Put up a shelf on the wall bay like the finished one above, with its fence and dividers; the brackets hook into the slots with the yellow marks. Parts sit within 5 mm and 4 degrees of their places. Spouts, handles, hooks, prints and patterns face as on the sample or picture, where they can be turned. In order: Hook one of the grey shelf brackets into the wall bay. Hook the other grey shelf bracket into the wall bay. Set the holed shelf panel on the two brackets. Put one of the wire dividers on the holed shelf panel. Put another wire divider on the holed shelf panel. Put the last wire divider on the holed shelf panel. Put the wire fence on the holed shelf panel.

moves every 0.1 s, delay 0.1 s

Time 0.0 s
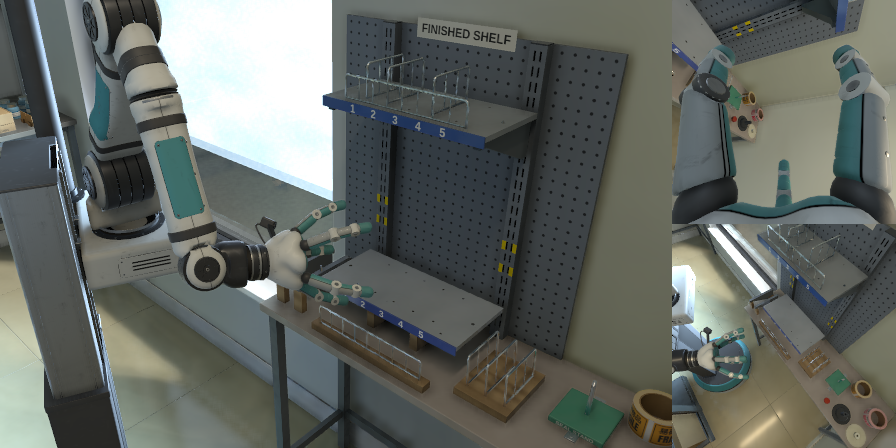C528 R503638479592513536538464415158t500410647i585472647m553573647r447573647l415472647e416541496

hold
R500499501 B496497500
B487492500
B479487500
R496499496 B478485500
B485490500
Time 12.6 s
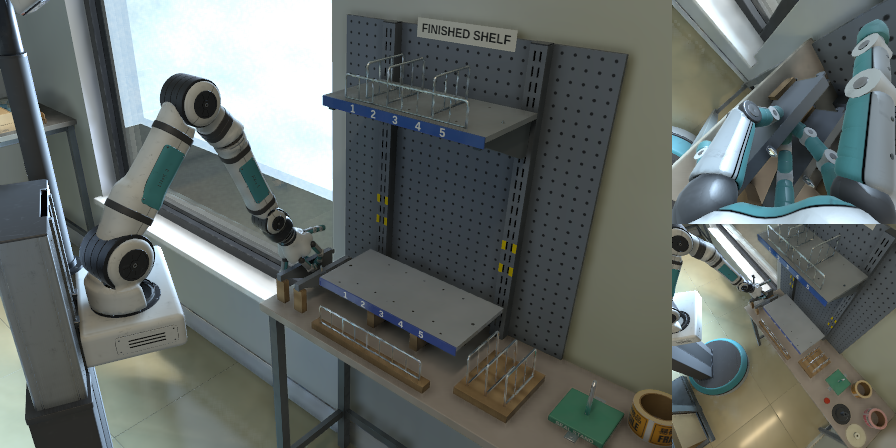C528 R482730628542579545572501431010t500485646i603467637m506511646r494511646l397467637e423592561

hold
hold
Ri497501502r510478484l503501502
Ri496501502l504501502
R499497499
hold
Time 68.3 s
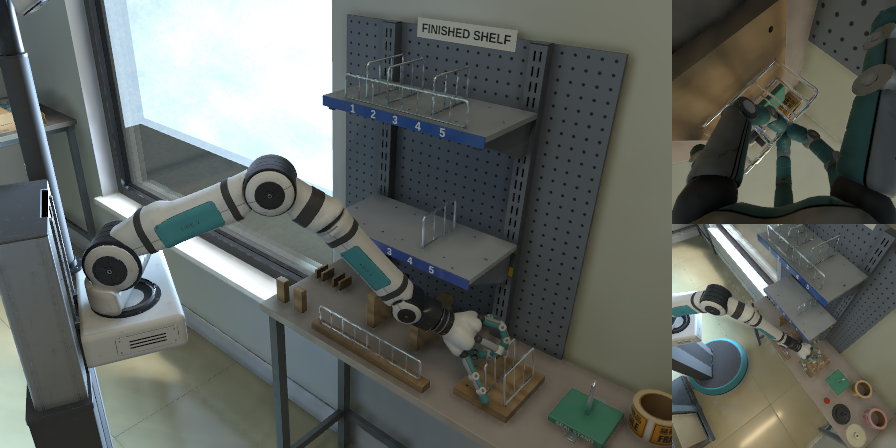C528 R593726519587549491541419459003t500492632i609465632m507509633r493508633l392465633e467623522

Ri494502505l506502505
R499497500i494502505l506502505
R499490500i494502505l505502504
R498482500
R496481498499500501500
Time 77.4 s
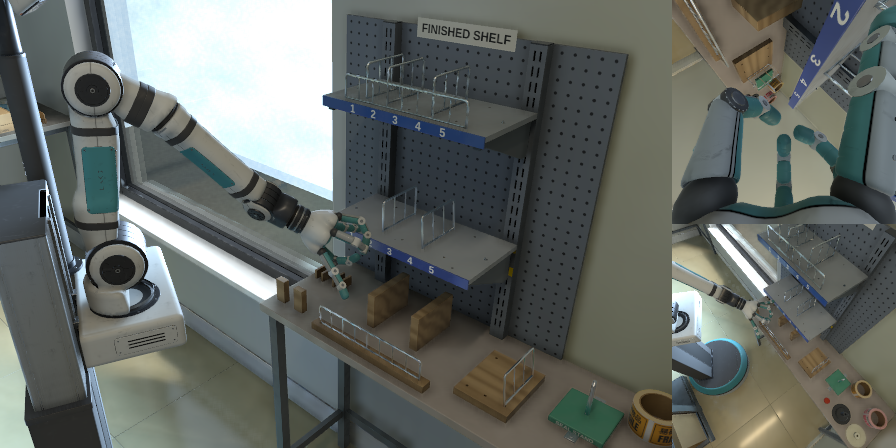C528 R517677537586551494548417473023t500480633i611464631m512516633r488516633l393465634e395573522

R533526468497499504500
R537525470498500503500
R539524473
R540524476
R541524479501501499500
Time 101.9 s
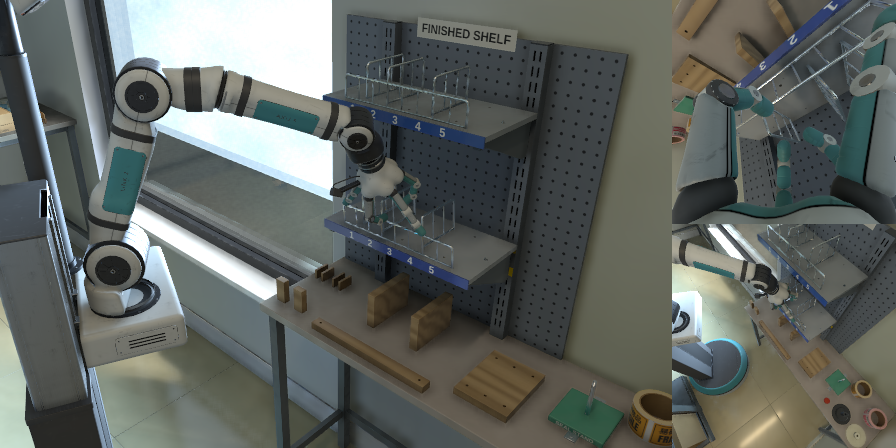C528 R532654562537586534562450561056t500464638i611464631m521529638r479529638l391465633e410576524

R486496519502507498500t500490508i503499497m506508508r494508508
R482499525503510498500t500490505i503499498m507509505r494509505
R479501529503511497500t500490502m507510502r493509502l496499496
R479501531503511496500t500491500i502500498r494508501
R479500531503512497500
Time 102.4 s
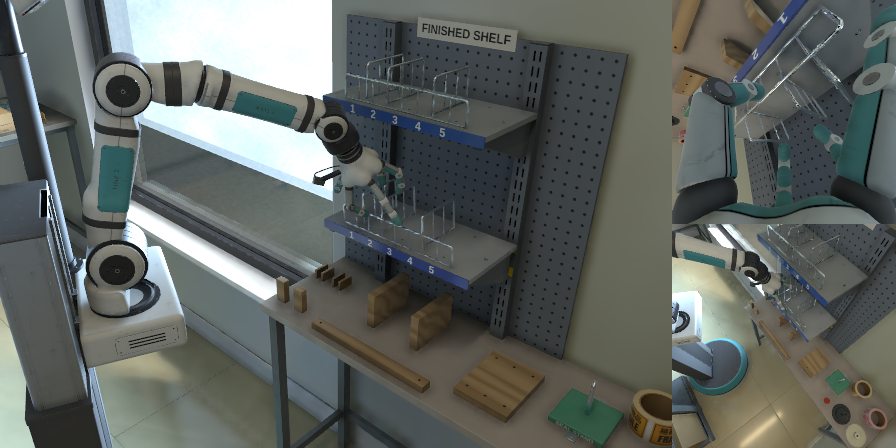C528 R522654576548583530569444546088t500449647i612464630m531542647r469542647l391465633e400574524

R479501529503511497500t500496500i501500499
R483502524503509497500m501501500
R487504517502507498500
R492510510501505499500
R496516505
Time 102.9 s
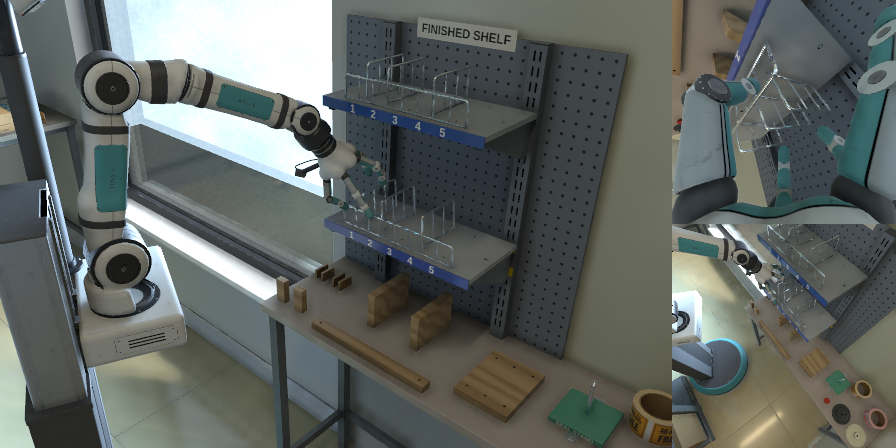C528 R514656588556579525572439533094t500445647i613464629m532544647r468545647l391465633e395573525

R498519501
R499519498
R500513497
R501506497500501500500
R502502496500502500500
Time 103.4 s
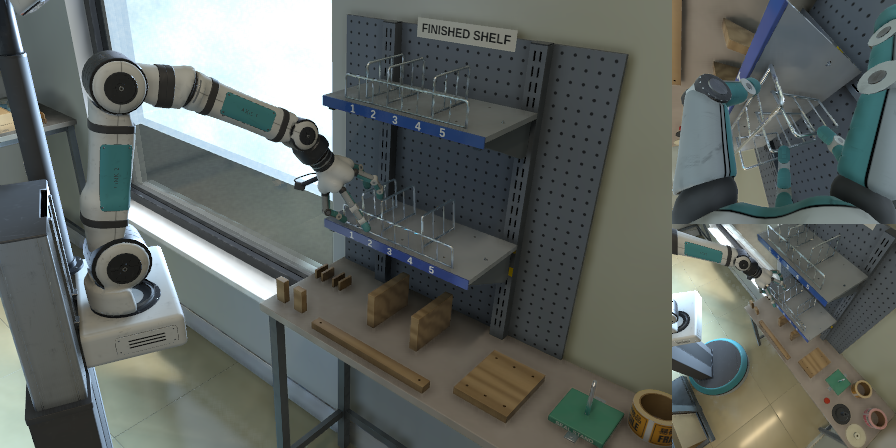C528 R514665588556579524573439532094t500445647i613464629m532544647r468545647l391465633e398573526

R503500495
R503499495500501500500
R502499496
hold
hold
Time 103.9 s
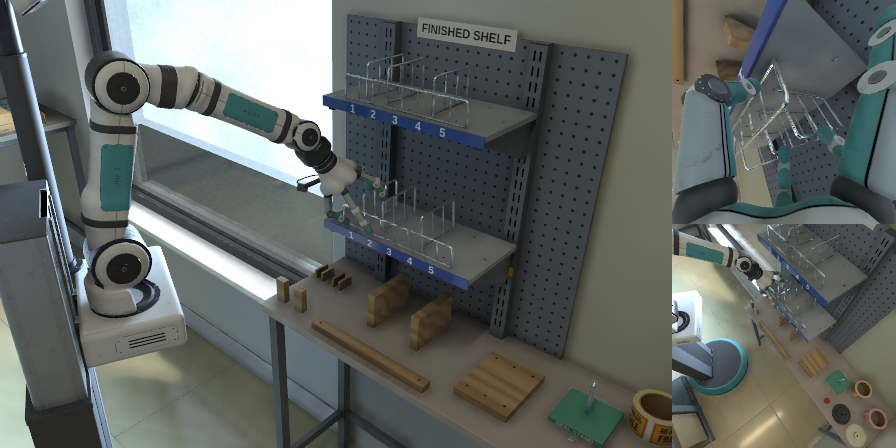C528 R515665587556579523573439531094t500445647i613464629m532544647r468545647l391465633e399574527

hold
hold
hold
hold
hold
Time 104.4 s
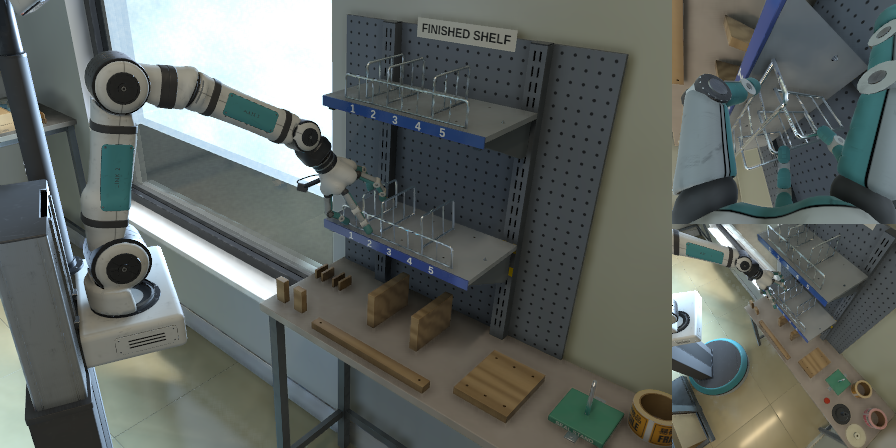C528 R515665587556579523573439531094t500445647i613464629m532544647r468545647l391465633e399574527

hold
hold
R499499498
hold
hold
R500499498
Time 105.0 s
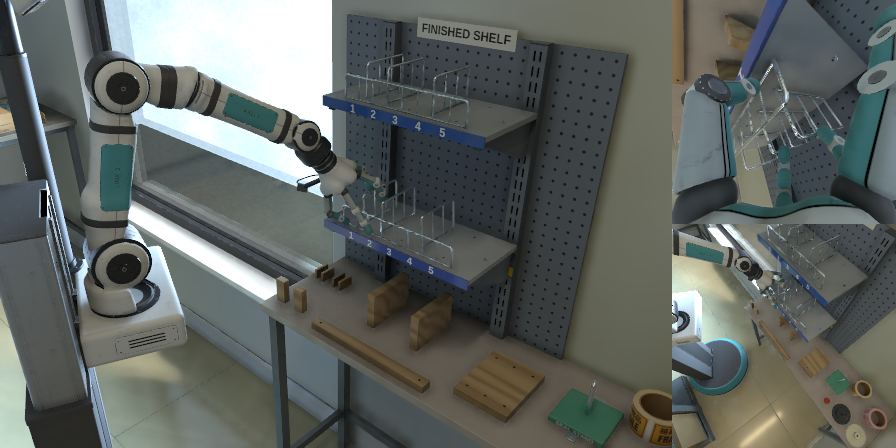C528 R515665586556579523573439531094t500445647i613464629m532544647r468545647l391465633e399574527

hold
hold
hold
hold
hold
hold
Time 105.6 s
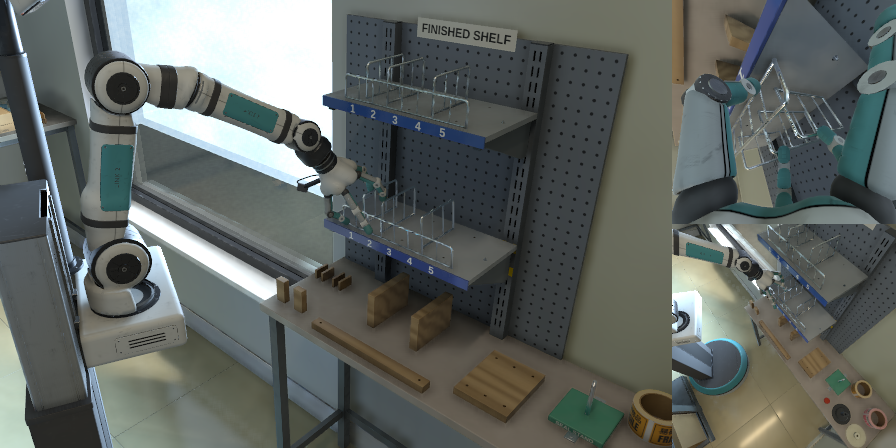C528 R516665586556579523573439531094t500445647i613464629m532544647r468545647l391465633e399574527

hold
hold
hold
hold
hold
hold
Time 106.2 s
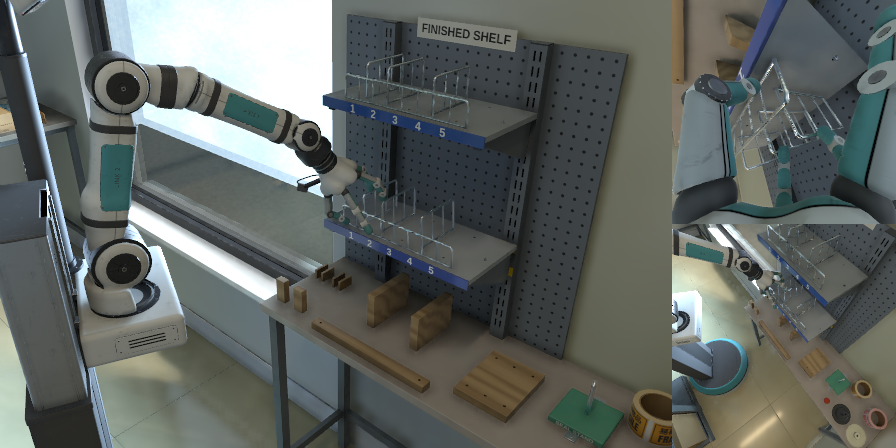C528 R516665586556579523573439531094t500445647i613464629m532544647r468545647l391465633e399574527

hold
hold
hold
hold
hold
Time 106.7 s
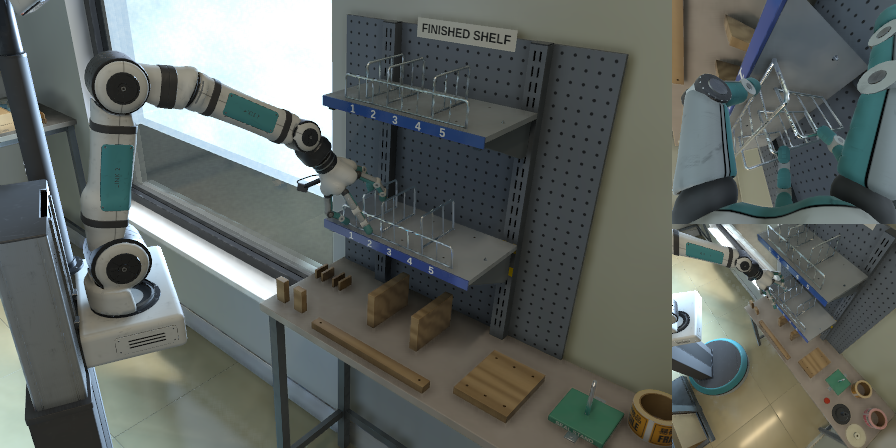C528 R516665586556579523573439531094t500445647i613464629m532544647r468545647l391465633e399574527

hold
hold
hold
hold
hold
hold
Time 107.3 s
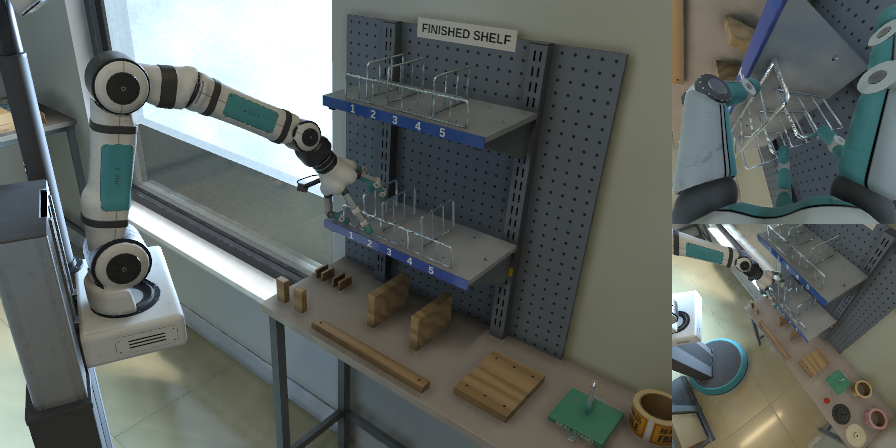C528 R516665586556579523573439531094t500445647i613464629m532544647r468545647l391465633e399574527

hold
hold
hold
hold
hold
hold
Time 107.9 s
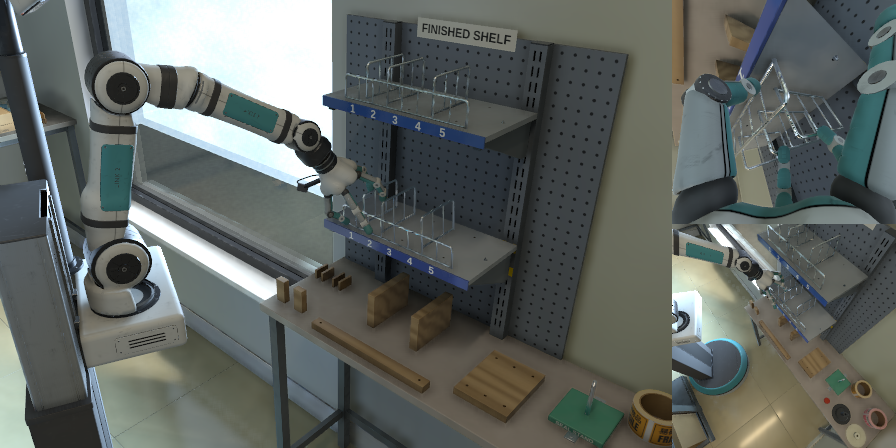C528 R516665586556579523573439531094t500445647i613464629m532544647r468545647l391465633e399574527

hold
hold
hold
hold
hold
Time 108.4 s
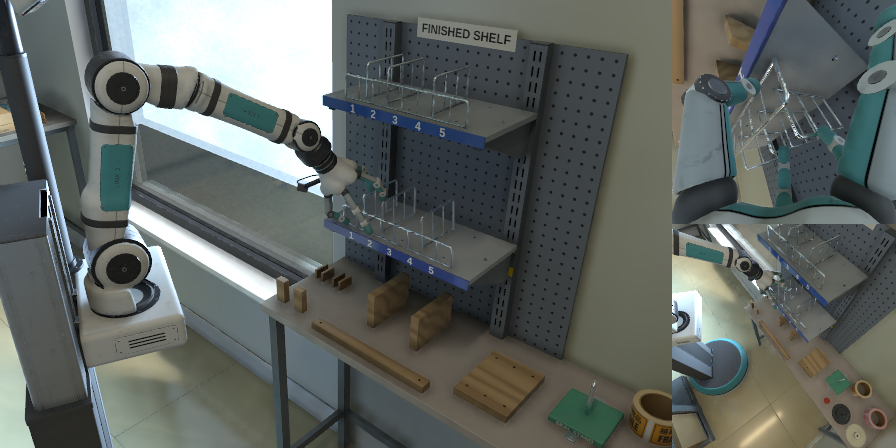C528 R516665586556579523573439531094t500445647i613464629m532544647r468545647l391465633e399574527

hold
hold
hold
hold
hold
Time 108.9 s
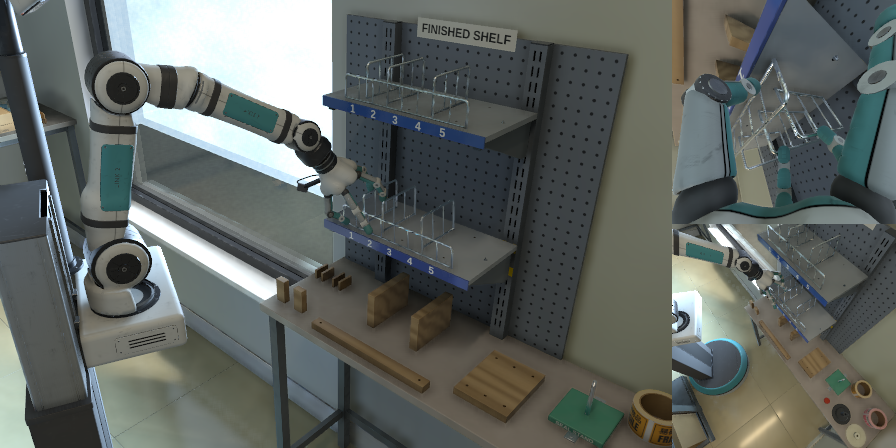C528 R516665586556579523573439531094t500445647i613464629m532544647r468545647l391465633e399574527

hold
hold
hold
hold
hold
hold
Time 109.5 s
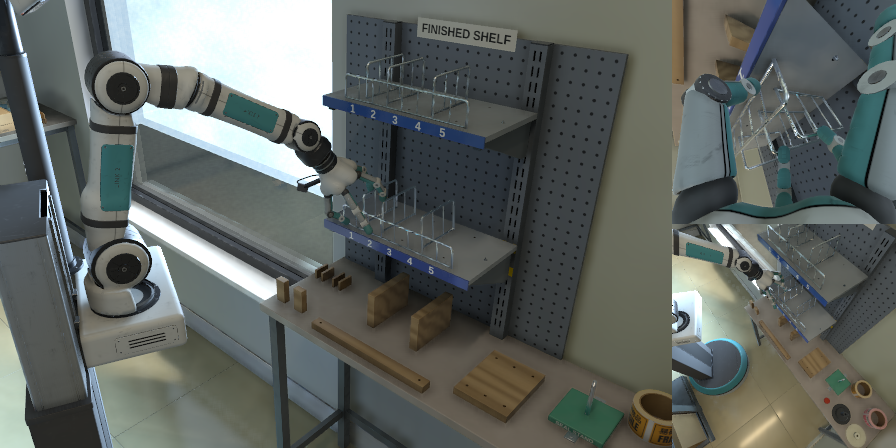C528 R516665586556579523573439531094t500445647i613464629m532544647r468545647l391465633e399574527

hold
hold
hold
hold
hold
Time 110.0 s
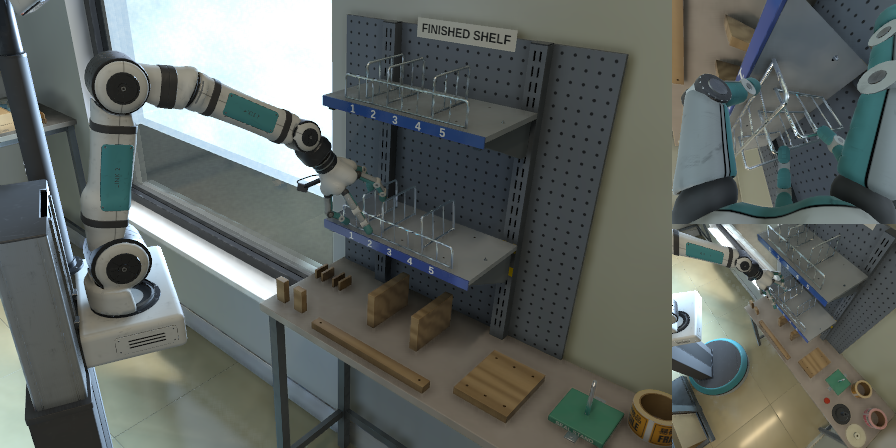C528 R516665586556579523573439531094t500445647i613464629m532544647r468545647l391465633e399574527

R501499497500501500500
hold
R499499499
R497498501
R497492501
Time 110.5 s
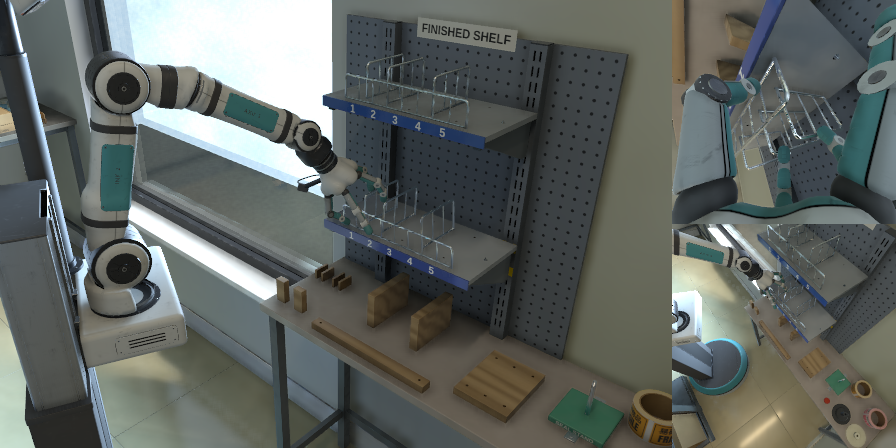C528 R515665586556579523573439530094t500445647i613464629m532544647r468545647l391465633e399574527

R499486499
R499489499
hold
hold
hold
R500490498
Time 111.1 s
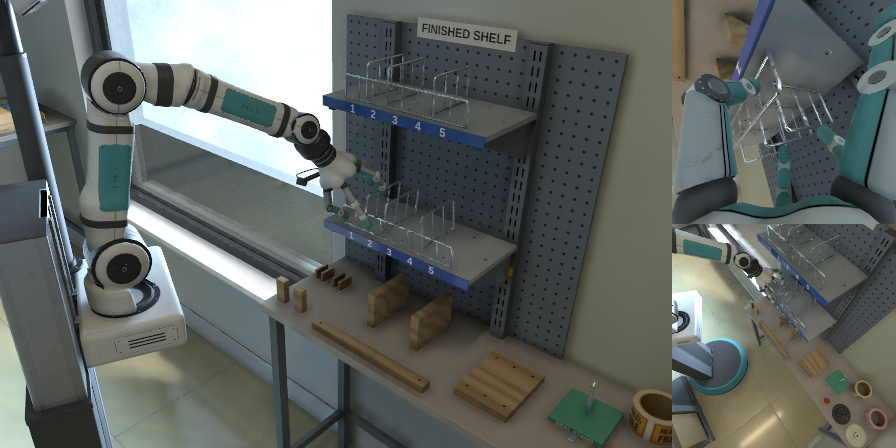C528 R515661587556579523573439530094t500445647i613464629m532544647r468545647l391465633e397573526

R501481497
R503481493499500503500
R507485488498499506500
R512491484497498508500
R513497483497498508500
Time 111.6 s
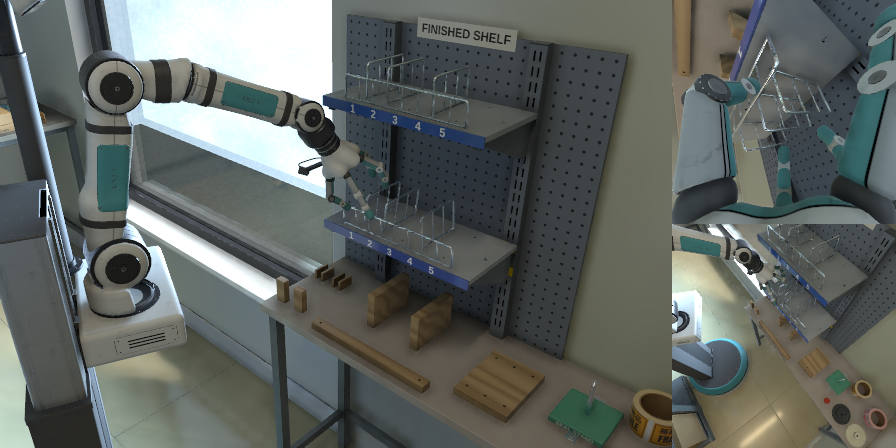C528 R518653583551583521576444533094t500445647i613464629m532544647r468545647l391465633e399574526

R510507486498499506500
R505516492499500504500
R501520496
R499520498
R497513500
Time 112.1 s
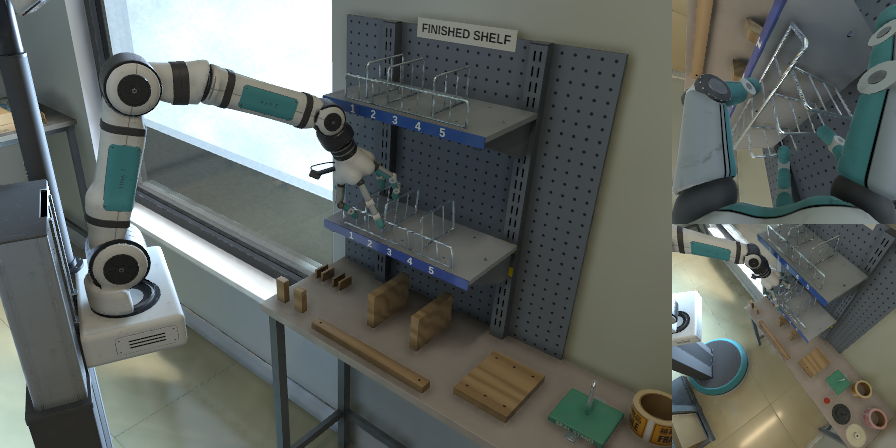C528 R521661579544588519581452535094t500445647i613464629m532544647r468545647l391465633e405575528

R496504502
R495499503
R496499502
R497499501
hold
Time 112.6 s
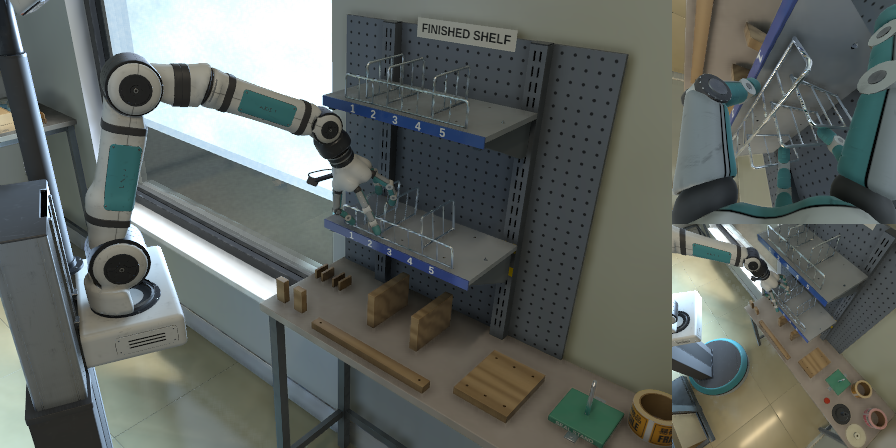C528 R520663580544588519580452535094t500445647i613464629m532544647r468545647l391465633e405575528

hold
hold
hold
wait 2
R498500500500501500500
R497500501
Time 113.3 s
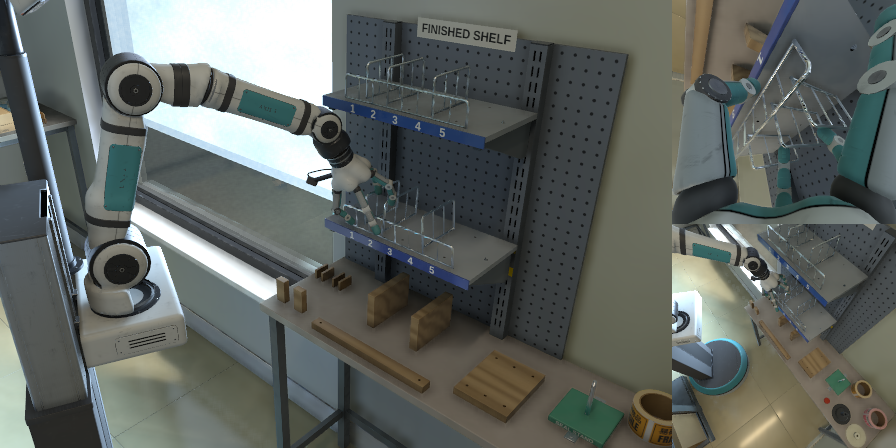C528 R519663581544588519581452535094t500445647i613464629m532544647r468545647l391465633e404575528

R499499499500501500500
R501497497
R501492497
R500487498
R499489498
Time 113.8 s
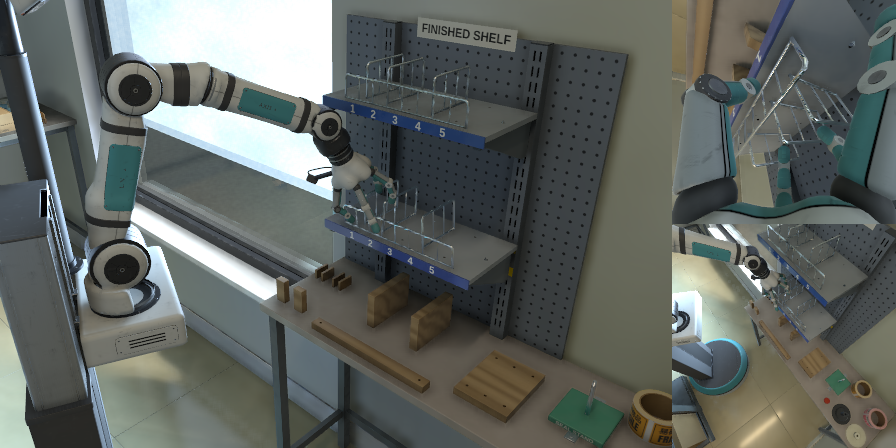C528 R520660581544588519581452534094t500445647i613464629m532544647r468545647l391465633e404575528

hold
hold
hold
R501497497500497499500
R502495494499494498500
R505496489498490497500
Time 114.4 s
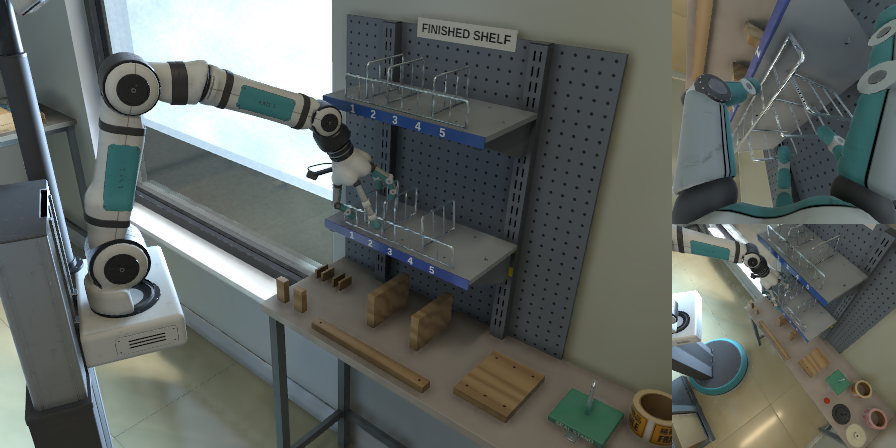C528 R520659580544587520579452537094t500445647i613464629m532544647r468545647l391465633e403574527

R507497486497486496500
R509497484497483496500
R509497484496482496500
R509497483496482495500
R509497483496482495500
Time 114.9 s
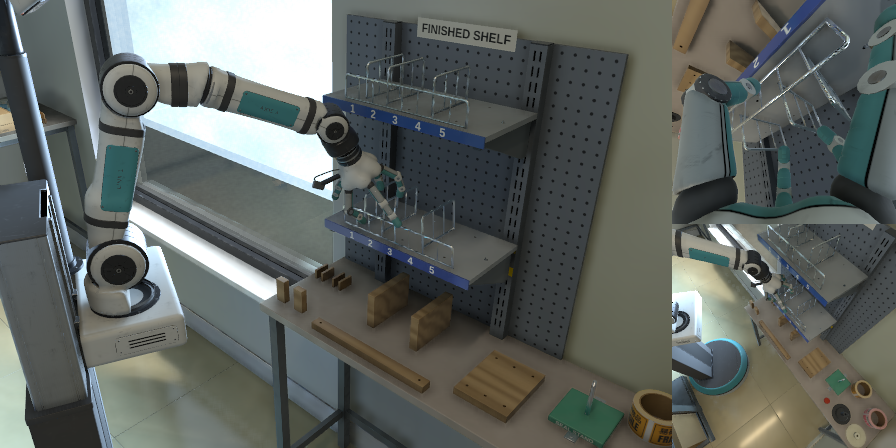C528 R525658573544586527561449561094t500445647i613464629m532544647r468545647l391465633e405575525

R509497484496482495500
R509497484496482495500
R509497484496482495500
R509497484496482495500
R509498484496482495500
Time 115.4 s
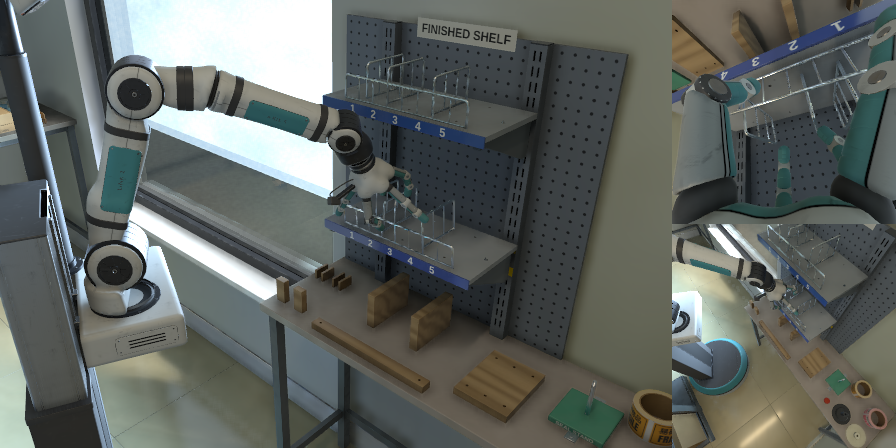C528 R531656565541584536532450581094t500445647i613464629m532544647r468545647l391465633e410576524

R509497483496483495500
R509497484497483495500
R509497484497482495500
R509497484496482495500
R509497484496482495500
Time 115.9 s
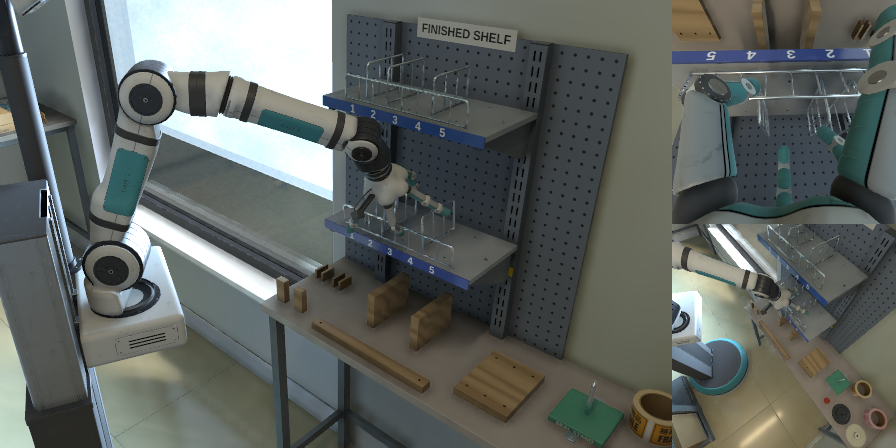C528 R536655557535583543497455589094t500445647i613464629m532544647r468545647l391465633e417578522

R509497485496483495500
R509498486496485496500
R506505489497488497500
R503513493499493498500
R500520497500497499500
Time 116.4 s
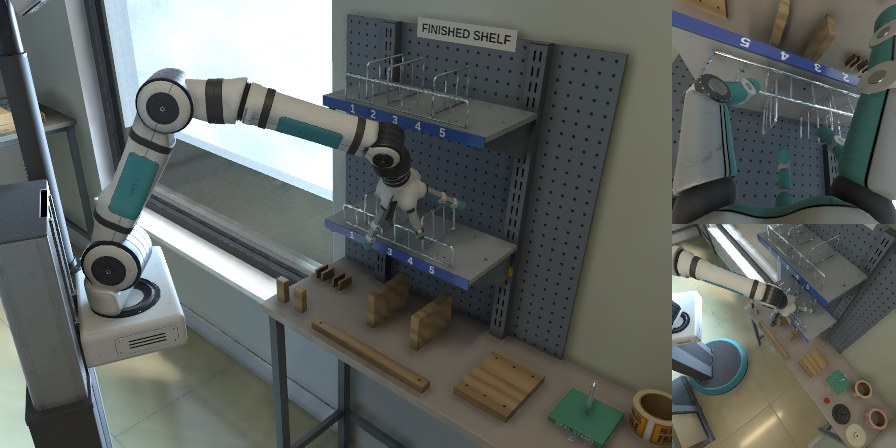C528 R541657550528584547469461587094t500445647i613464629m532544647r468545647l391465633e424581520

R500524499
R502518499
R503508499
hold
R500499500
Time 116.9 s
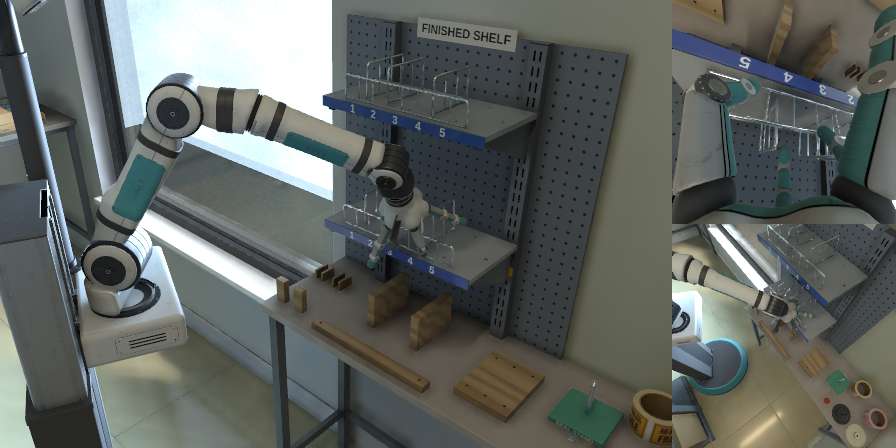C528 R542666550528583548468461586094t500445647i613464629m532544647r468545647l391465633e428583520

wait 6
R499499500
hold
hold
R504499499500501500500
R508498498
R504492498
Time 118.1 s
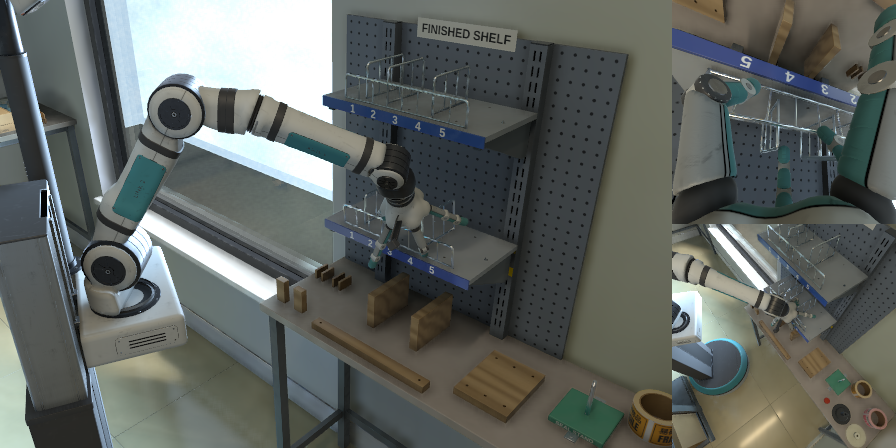C528 R544665550528583547469461587094t500445647i613464629m532544647r468545647l391465633e429583520

R496487499
R494489500
R497495500
hold
hold
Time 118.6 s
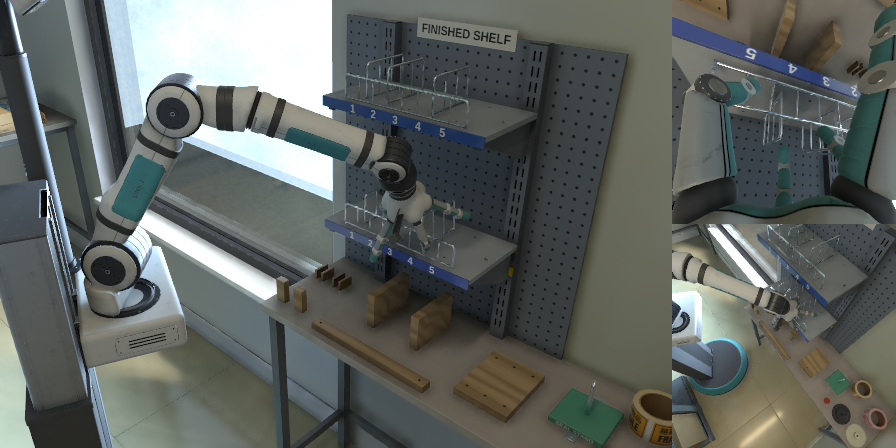C528 R544662550528583547469462587094t500445647i613464629m532544647r468545647l391465633e428583520

hold
hold
R498489499
R499480499501501500500
R499482499501504500500
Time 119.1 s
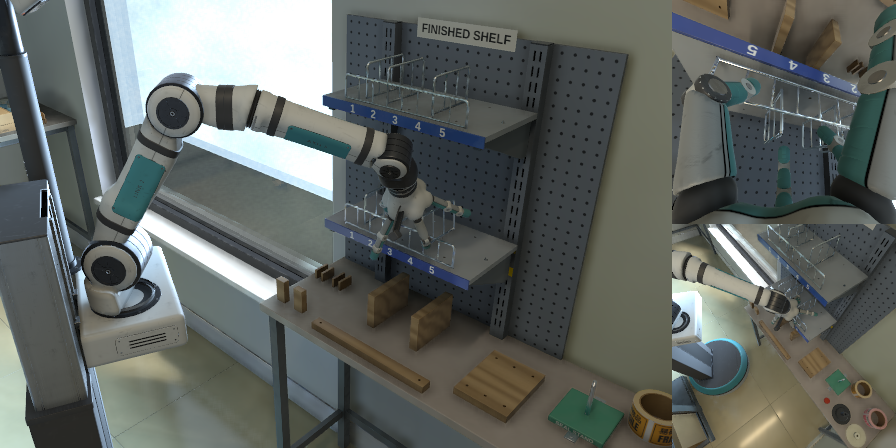C528 R544657550529583547469461587094t500445647i613464629m532544647r468545647l391465633e426582520

R500490500502507502500
R500496501504510503500
R501501501505514503500
R501502501505516503500
R500502501505516503500
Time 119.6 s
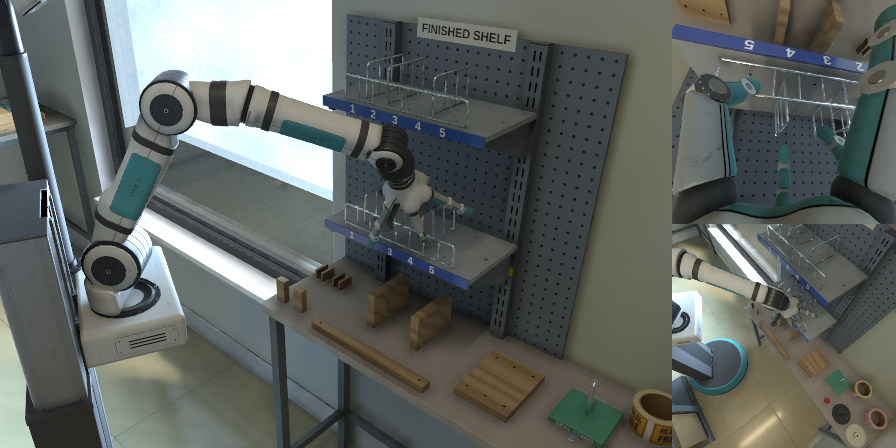C528 R545656550535582546491454588094t500445647i613464629m532544647r468545647l391465633e424581520

R500502501506517503500
R501502501506517503500
R501502501505516503500
R501502501505516504500
R500502501505516504500
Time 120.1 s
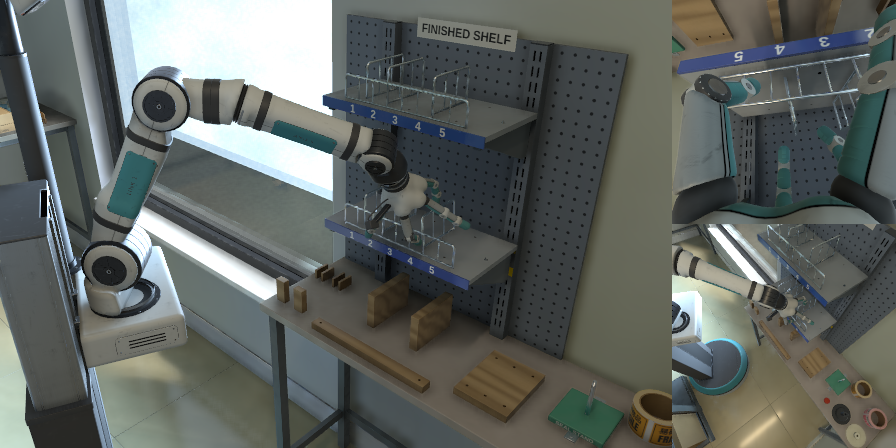C528 R546657551543580542522446581094t500445647i613464629m532544647r468545647l391465633e421579521

R500502501505516503500
R501501502506517503500
R501501501506517503500
R501502501505514503500
R500503501504512503500
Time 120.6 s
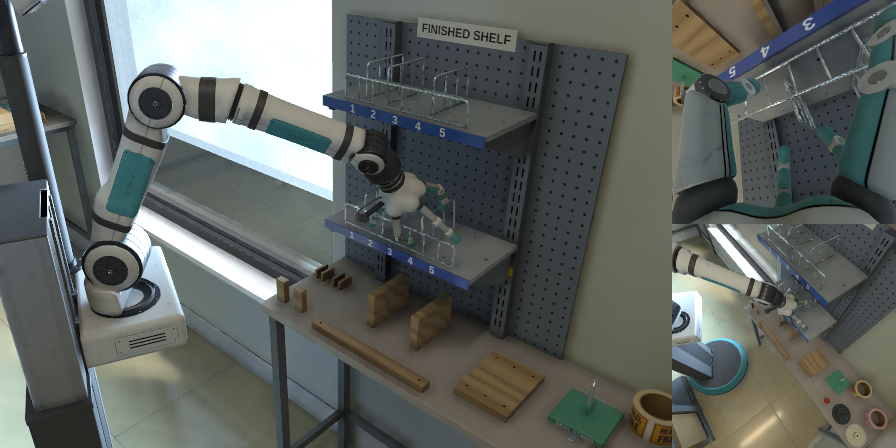C528 R547659552550579536548440564094t500445647i613464629m532544647r468545647l391465633e419579522

R500508500502508502500
R500512499501504500500
R501510498
R501506497
R500502497
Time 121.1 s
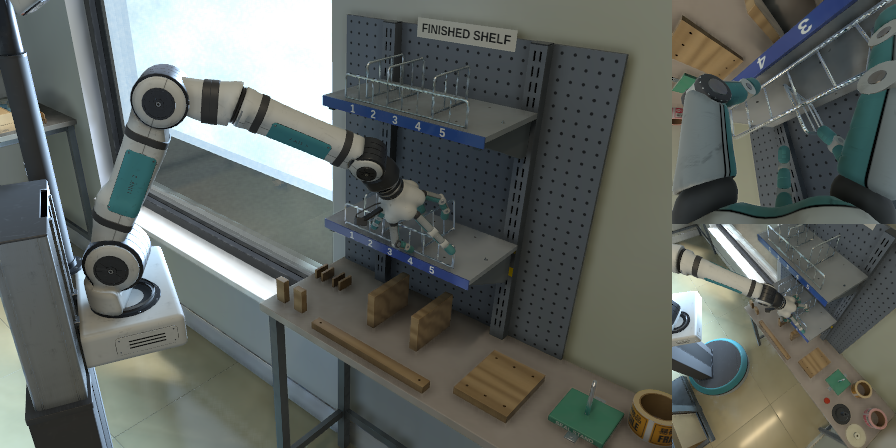C528 R548664552552579533554440558094t500445647i613464629m532544647r468545647l391465633e420579523

hold
hold
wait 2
R503499495
R506498492
R503492496
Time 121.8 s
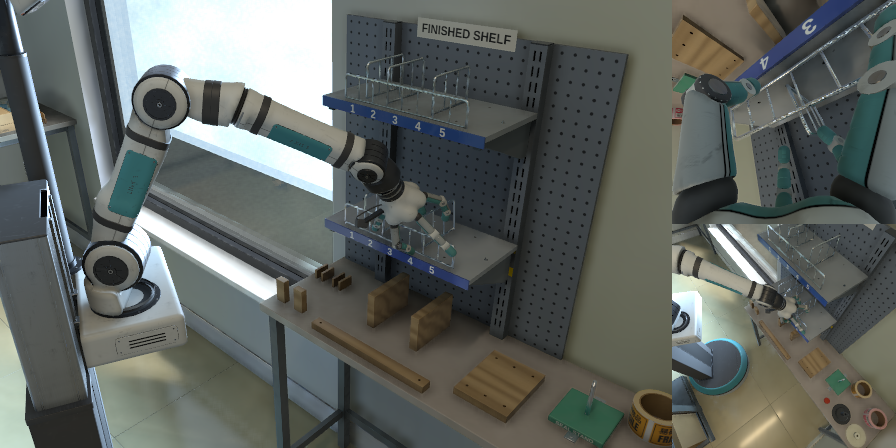C528 R549664550552579533554440559094t500445647i613464629m532544647r468545647l391465633e421580522

R498486501
R497489502
hold
hold
hold
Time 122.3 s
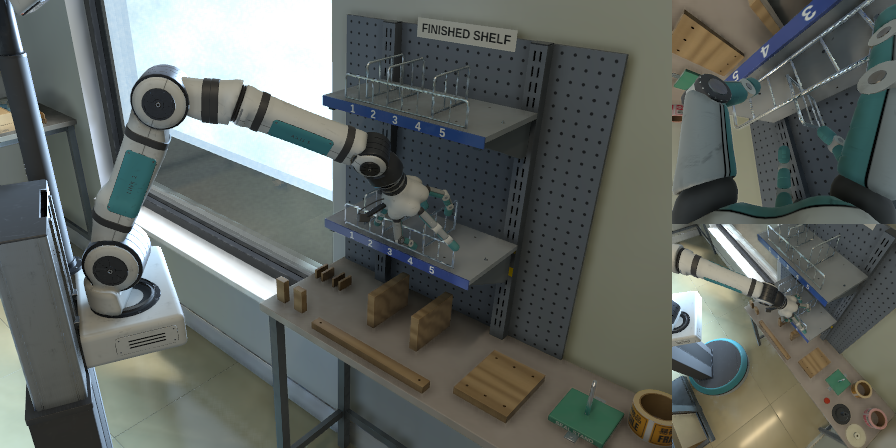C528 R549660550552579533554440559094t500445647i613464629m532544647r468545647l391465633e420579522

hold
R494497495t500498500m501502500r499501500
R489496490t500495500m503504500r497504500
R481497482t500492500m505507500r495507500
R474498474t500490500m506509500r494509500
